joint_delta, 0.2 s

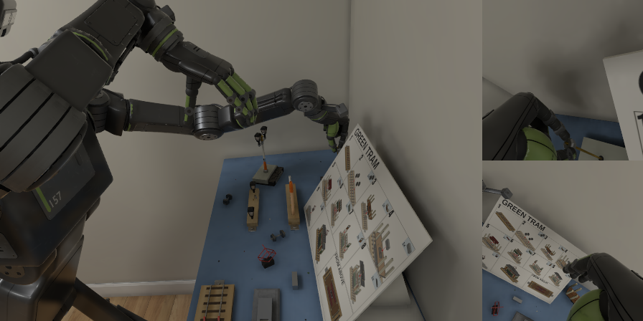R joints 117 9 -77 98 -98 102 -94, 423 49 422, 0 0 -100, 100 0 0, 96, tips 15 -12 123, 21 106 124, 4 106 125, -13 107 122, -28 104 102. L joints 60 31 -35 60 15 -83 53, 666 407 154, 3 3 -100, -70 -72 -4, 3, tips 15 -33 125, 16 -58 126, 7 -44 66, -10 -41 59, -21 -40 53. Torso joints 461. Base. Camera 571 -480 635, -20 85 -49, 98 14 -14

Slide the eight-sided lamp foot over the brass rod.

Rt500500500 L462516525530515534522497t501494499i501506498m500500500r500500500l500500500 B500500500
